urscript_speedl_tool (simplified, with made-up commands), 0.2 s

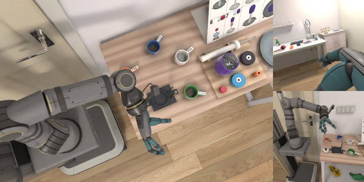R 90 711 -23, 79 53 -30, -27 -13 -95, 81, tips 13 -10 103, 18 89 104, 3 90 105. Base. Camera 1819, 0 99 16, 100 0 0

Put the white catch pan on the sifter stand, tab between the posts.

speedl(in_tool([0.012, -0.264, 0.105, 0.97, -0.46, -0.34]), a=5)
rq_move(0)
set_thumb([0.000, 0.000, 0.000])
set_index([0.000, 0.000, 0.000])
set_middle([0.000, 0.000, 0.000])
set_base([0.000, 0.000, 0.00])
